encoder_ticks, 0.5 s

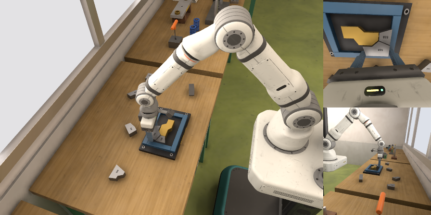R joints -12 36 105 0 40 6, 578 107 871, -1 0 -100, -11 99 0, 71. Torso joints 485. Camera 286 664 1720, 26 -61 -75, -94 -32 -7
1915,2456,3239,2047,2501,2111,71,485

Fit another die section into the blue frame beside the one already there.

1914,2462,3238,2047,2496,2111,62,485
